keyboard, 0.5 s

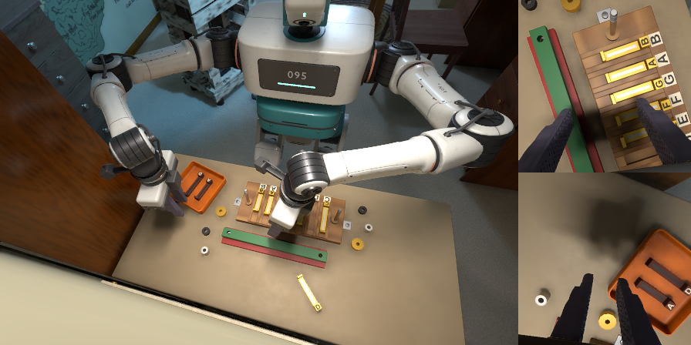R -256 626 288, 0 100 0, 6 0 100, 30. L 6 641 253, -18 98 9, 43 0 90, 81. Base. Camera 715, -6 85 52, 100 7 0

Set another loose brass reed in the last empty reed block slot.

L> d45 f3 s112 k5 e17 l8
